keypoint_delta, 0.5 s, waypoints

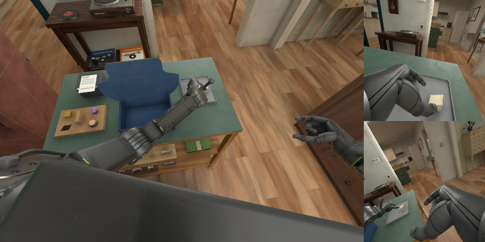R 352 399 206, -79 47 40, 45 0 89, 35, tips 12 6 104, 12 72 105, 5 36 62, -9 34 56, -18 32 50. L 98 565 531, 56 68 48, 65 0 -76, 27, tips 12 -12 105, 13 -67 105, 6 -36 62, -8 -34 56, -18 -33 50. Base. Camera 629, 0 87 50, 100 0 0

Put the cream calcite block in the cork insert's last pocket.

R500500500499500496503500504t500500500i500500500m500500499l500500500 L521536517497499503503500496t500500500i500499500m500500500l500500500 B500500500
